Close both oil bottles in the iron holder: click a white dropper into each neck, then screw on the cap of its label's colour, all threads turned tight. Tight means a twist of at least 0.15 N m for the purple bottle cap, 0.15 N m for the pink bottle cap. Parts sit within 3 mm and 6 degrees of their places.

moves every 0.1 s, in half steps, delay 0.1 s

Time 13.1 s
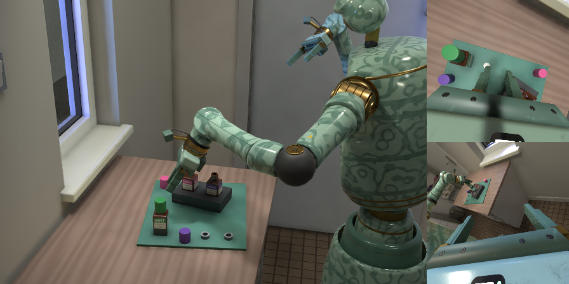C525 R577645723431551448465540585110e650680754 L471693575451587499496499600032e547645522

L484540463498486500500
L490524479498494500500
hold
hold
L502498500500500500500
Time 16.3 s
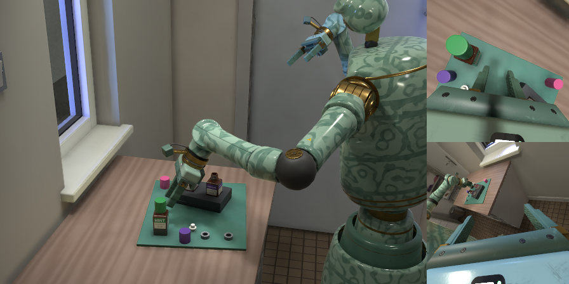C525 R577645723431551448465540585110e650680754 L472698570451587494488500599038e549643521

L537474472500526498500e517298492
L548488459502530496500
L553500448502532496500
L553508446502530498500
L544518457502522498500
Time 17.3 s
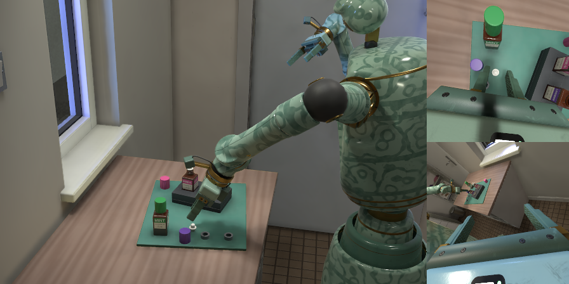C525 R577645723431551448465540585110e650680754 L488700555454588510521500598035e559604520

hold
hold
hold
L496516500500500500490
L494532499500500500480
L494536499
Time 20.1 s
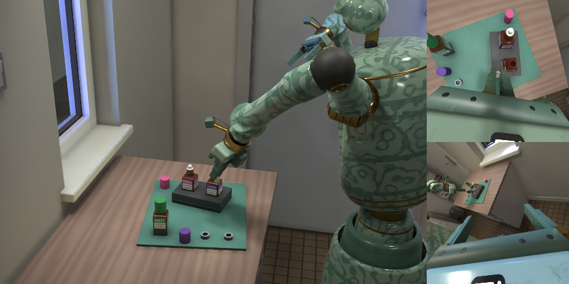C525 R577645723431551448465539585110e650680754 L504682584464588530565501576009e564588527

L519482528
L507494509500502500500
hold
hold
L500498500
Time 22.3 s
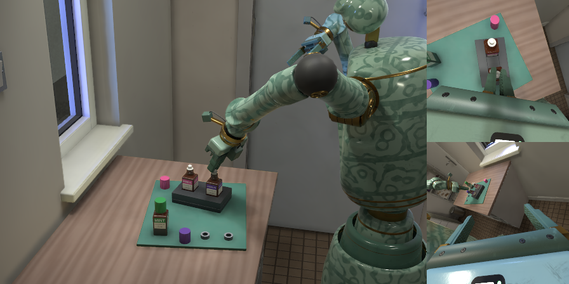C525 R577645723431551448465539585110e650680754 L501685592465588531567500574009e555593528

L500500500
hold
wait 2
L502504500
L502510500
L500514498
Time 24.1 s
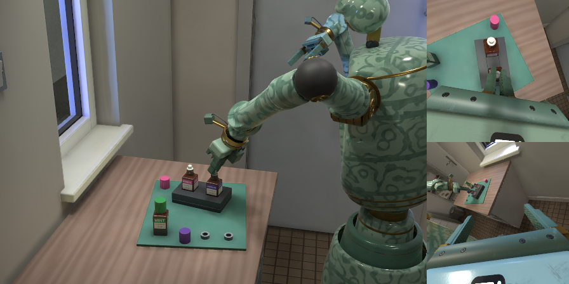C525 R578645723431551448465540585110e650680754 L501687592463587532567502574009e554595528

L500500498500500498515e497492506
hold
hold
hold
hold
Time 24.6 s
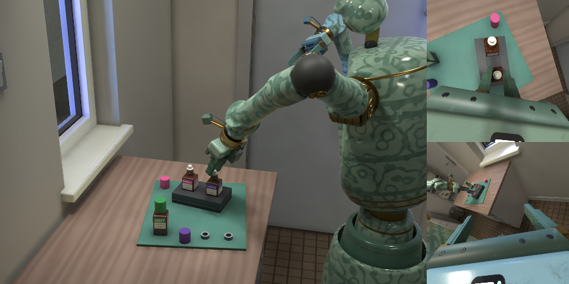C525 R577645723431551448465539585110e650680754 L501687592465588531567500574024e554594529

hold
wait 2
L481482510498486496500
L458464521493470491506
L439464529488452483500e443474566
L427474534487438477509e426468598
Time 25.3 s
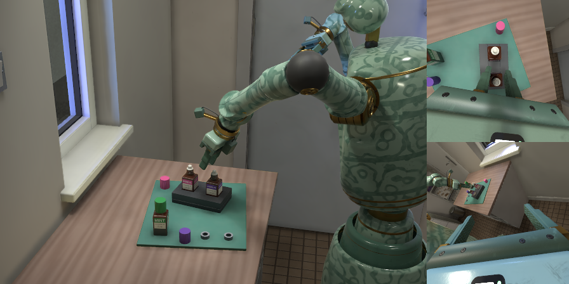C525 R577645722431551448465539585110e650680754 L493681596466592520550500586030e547591536

L424484540491430473500
L426494544495426470507e423504607
L427512546499422470500e420540595
L429534548501420470503e419572585
L440558541505428471500e427594566
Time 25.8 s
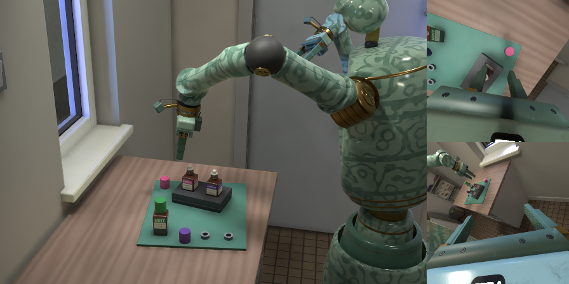C525 R577645723431551448465539585110e650680754 L475681606485599499490500599048e530592558

L453572529508440477500e445588554
Re500502500 L467570516507462487500e466566540
L479556508504484496500e482544524
L488530503
L496510498500500502500
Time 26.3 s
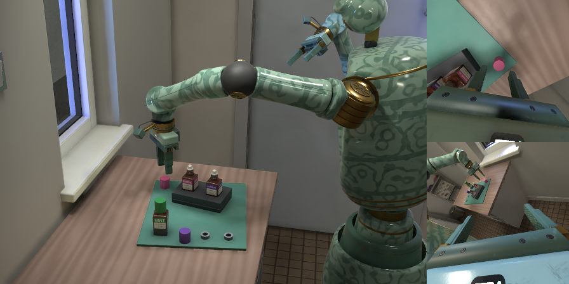C525 R577645723431551448465539585110e650680754 L465698613501600500453500589048e517612573

L500500498
hold
L500502498500500502496
L500518500
L502536502500500500494
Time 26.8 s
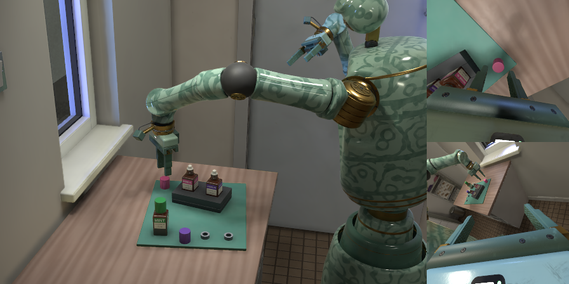C525 R577645723431551448465539585110e650680754 L465700613500600500453500588044e517613573

L500542502
L500538500
L502528500
L502520500
hold
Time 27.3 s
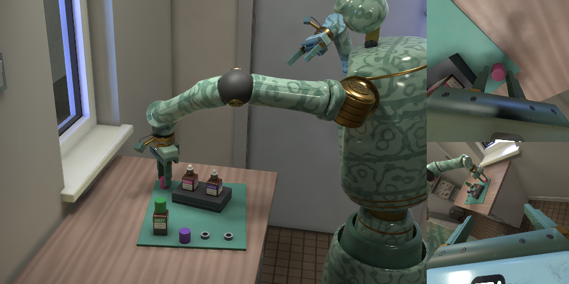C525 R577645723431551448465539585110e650680754 L465709613500600500454500589038e515618575

L500502500
hold
L500498500500500502462
hold
hold
L502500500
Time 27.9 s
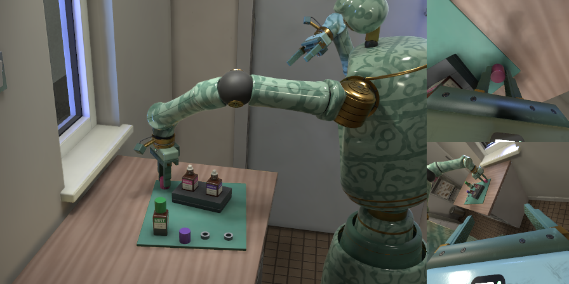C525 R577645723431551448465539585110e650680754 L465709613499600500454499589028e515618575

hold
hold
L502470498500476498500
L506442495500452498500
L513426493500430500500e512456479
L519428488498414500500
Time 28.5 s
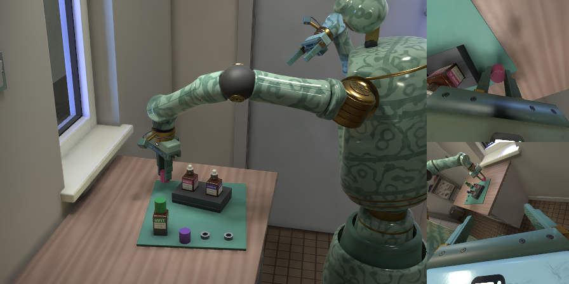C525 R577645723431551448465540585110e650680754 L466699613499600500428499570028e517611572

L524434483500406498500
L530438479500404498500
L535442474500404498500
L541446471500406498500
L547448469500408498500e537460454
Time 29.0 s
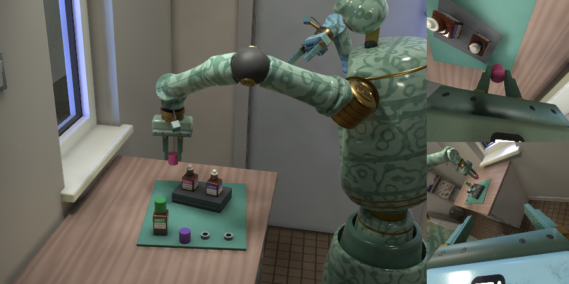C525 R577645723431551448465540585110e650680754 L473684608499600500400499498028e523600566

L550448464500416498500
L545456467500444498500
L535466474500472498500
L521482486
L508494495
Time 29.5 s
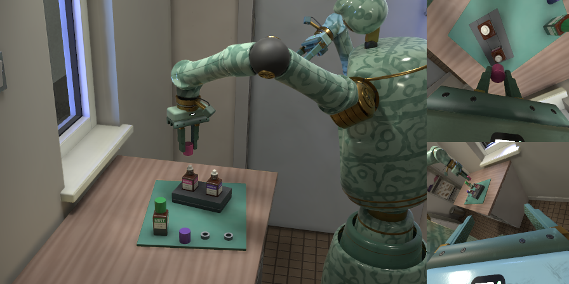C525 R577645723431551448465540585110e650680754 L484673600499600500415500448028e533591554

hold
L500498500500498500500
L502498500
hold
L500502500
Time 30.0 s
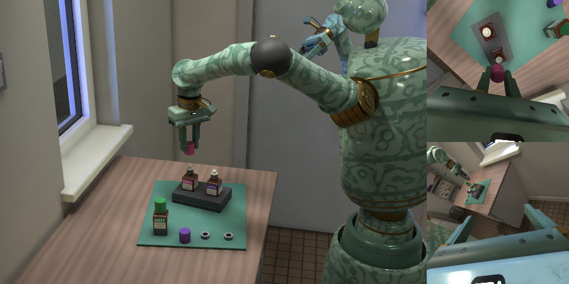C525 R577645723431551448465539585110e650680755 L484673600500600500415500447028e533591554

L501516494
L505530489
L505536491
L501532494
L500526498
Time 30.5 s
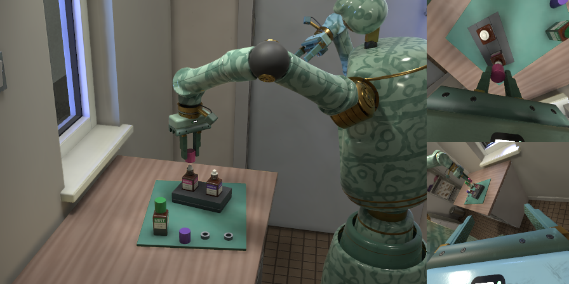C525 R577645723431551448465539585110e650680755 L485679598500600500415500447028e532593553

L502518500
L502510500
hold
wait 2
L500500498
L500504498
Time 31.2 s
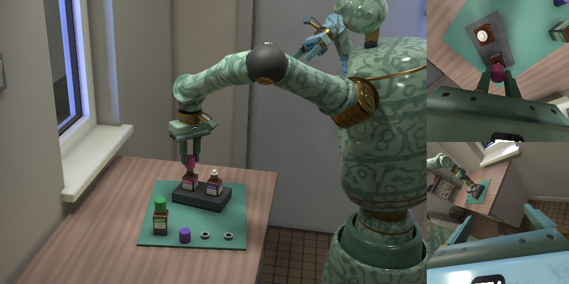C525 R577645723431551448465539585110e650680755 L485683598500600500415500447028e531595553

L500510500
L500512500
L500512500
L502512500
L502508500
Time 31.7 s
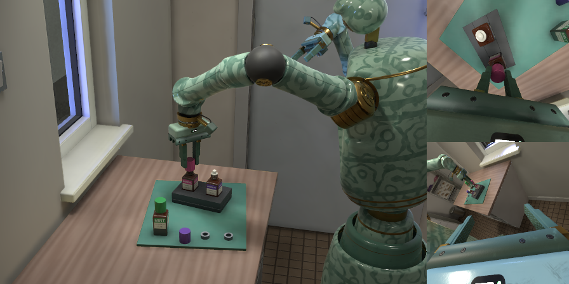C525 R577645723431551448465540585110e650680754 L485686598500600500415500447028e530596553

hold
hold
hold
L500502500
hold
L500502500
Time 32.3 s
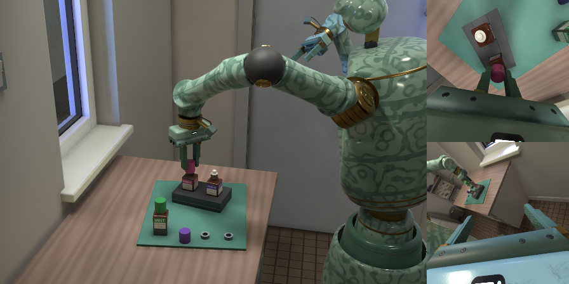C525 R577645723431551448465539585110e650680754 L485687598500600500415500447028e530596554

hold
hold
L502502498500544500500
L502502498500588500500
L500502500500606500500
L500502500500606500500e497514490
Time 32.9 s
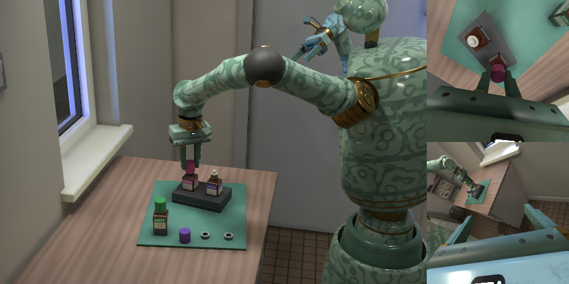C525 R577645723431551448465540585110e650680754 L485687598500600500403500476028e530597553

L502502498500606502500
L502502498500606502500
L500502498500608500500
L500502498498608500500
L500502498500606500500
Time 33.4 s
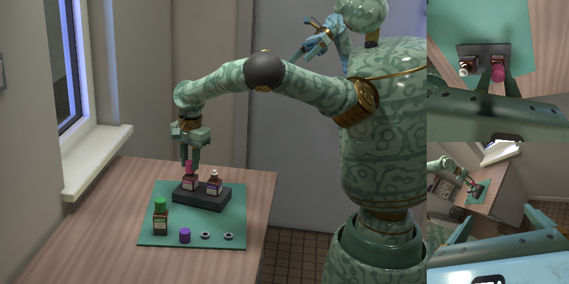C525 R577645723431551448465540585110e650680754 L485687598500600500433500574028e529599551

L502502498500606502500
L502502498500606502500
L500502498498606502500
L500502498498606500500e498508496
L500502498498606500500
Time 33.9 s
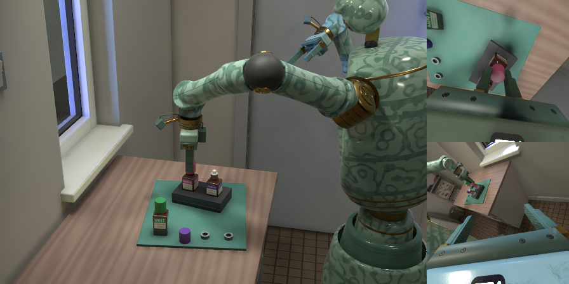C525 R577645723431551448465540585110e650680754 L485687598500600500524500597028e529600551

L500502496500606502500
L500502496500606502500
L500502498500606502500
L500502498498606502500
L500502498498606502500
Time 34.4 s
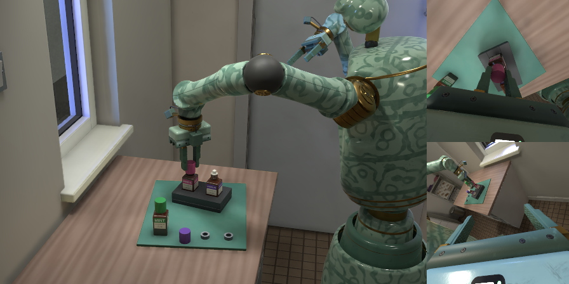C525 R577645723431551448465539585110e650680754 L485687598500600500590500544028e529601550

L500502498500606502500e500506496
L500502496500606502500
L500502498500606502500
L500502498498606502500
L498502498498606502500
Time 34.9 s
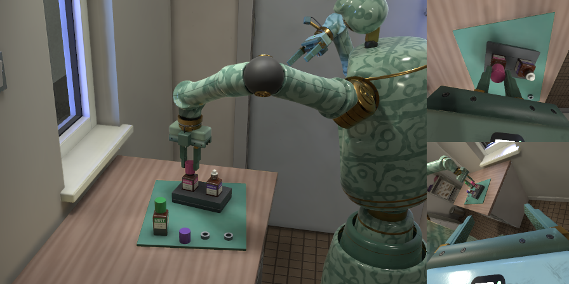C525 R577645723431551448465540585110e650680754 L485687598500600500581500441028e529601550

L498502498500606500500e499508494
L500502498500606500500
L500502498500606502500
L500502498500598502500
L500502498500562502500
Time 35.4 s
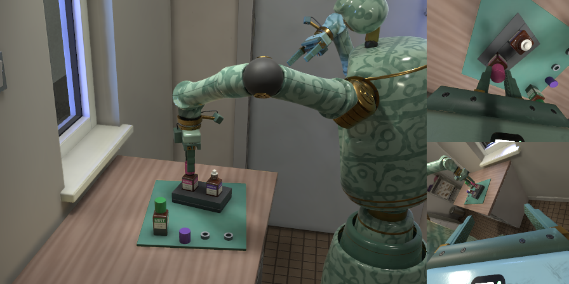C525 R577645723431551448465539585110e650680754 L485688598500600500497500400028e529602549

hold
L500502500500504500500
hold
hold
L500502498500498500512
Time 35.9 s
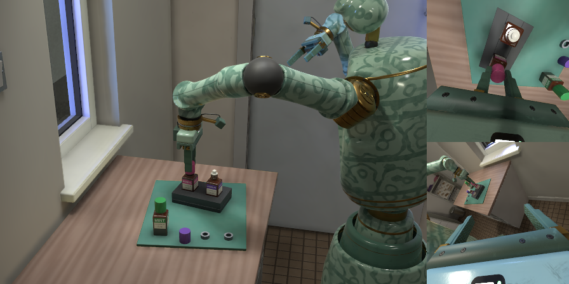C525 R577645723431551448465539585110e650680754 L485688598500600500478500402028e529602550

hold
hold
hold
L502498500500492500500
L500498500500456500500
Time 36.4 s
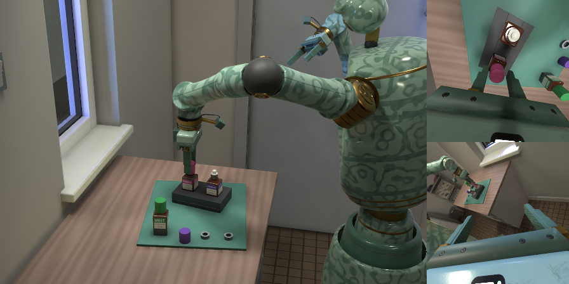C525 R577645723431551448465540585110e650680754 L485688598500600500479500402040e529602550

L500498500500418500500
L500498500500398500500e500502498
L502500500500394500500
L502500500500394500500
L502500500500394500500
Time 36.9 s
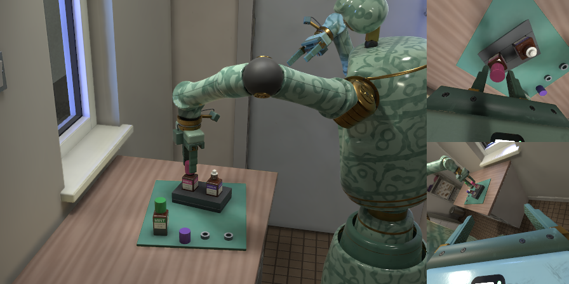C525 R577645723431551448465539585110e650680754 L485688598500600500547500412040e529602550

L500498500500394500500
L500498500500394500500e502500498
L500498500502392500500
L502500500502392500500
L502500500500394500500
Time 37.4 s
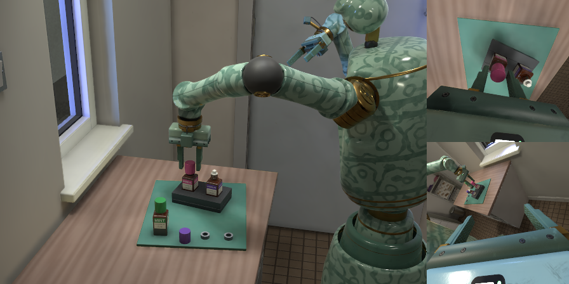C525 R577645723431551448465540585110e650680754 L485688598500600500600500501040e529601550

L502498500500394500500
L500498500500394500500e500500500
L500500500500394500500
L500500498500394498500
L502498500500394498500
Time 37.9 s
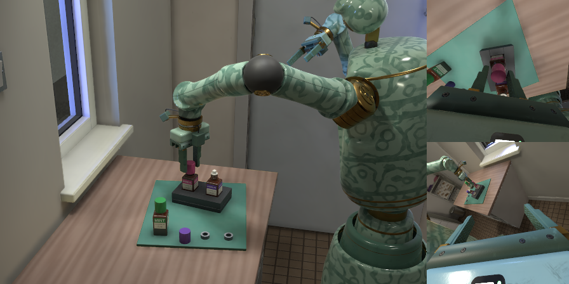C525 R577645723431551448465540585110e650680754 L485688598500600500555500583040e529600551

L502498500500394500500
L500500500500394500500e500502498
L500500500500394500500
L502500498500394500500
L502498500500394500500
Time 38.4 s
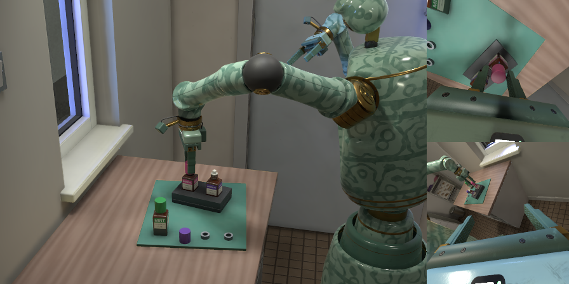C525 R577645723431551448465539585110e650680754 L485688598500600500461500592040e529600551

L502498500500392500500
L500500500500394500500
L500500500500394500500e500500500
L500498500502394498500
L502498500502394498500
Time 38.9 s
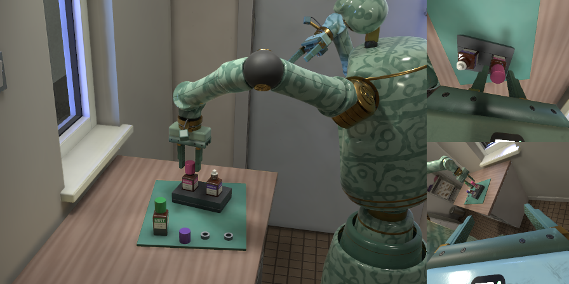C525 R577645723431551448465540585110e650680754 L485688598499600500402499518040e529599552

L502498500500394500500
L502500500500400500500
L500500500500436500500
hold
hold
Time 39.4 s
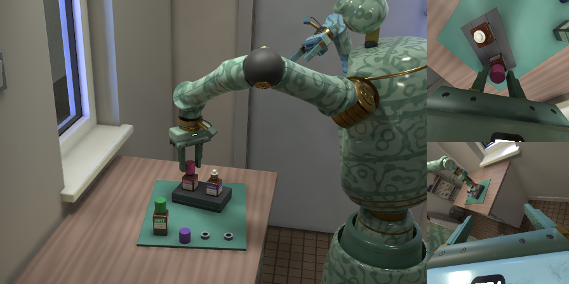C525 R577645723431551448465539585110e650680754 L485688598499600500417499444040e529597553

L502498498500500500483
hold
hold
hold
L500498500500508500500
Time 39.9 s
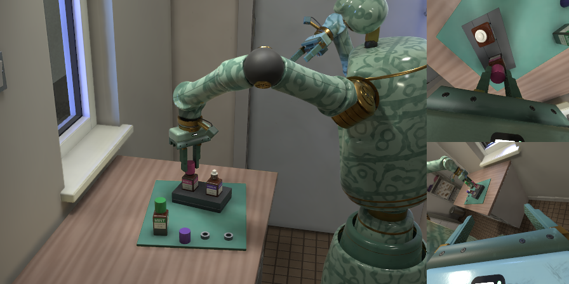C525 R577645723431551448465540585110e650680754 L485688598499600500417499444028e530597553

L500500500500546500492
L500500500500584500500
L500500500500604500500
L502500500500608500500e499510492
L502500500500608502500
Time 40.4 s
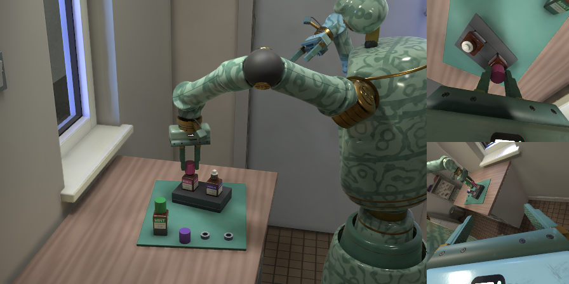C525 R577645723431551448465540585110e650680754 L485688598500600500400500503028e529598552

L502500500500606502500
L502500500500608500500
L502500498498608500500
L502500498498608500500
L502498498500608500500
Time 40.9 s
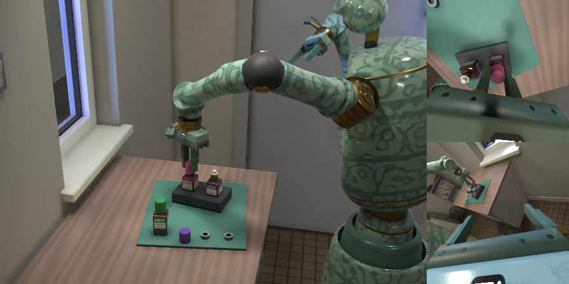C525 R577645723431551448465540585110e650680754 L485688598499600500440500580028e529599552

L500500498500608500500e499508494
L502500500500608500500
L502500498498608502500
L502500498498608502500
L500500498500608500500
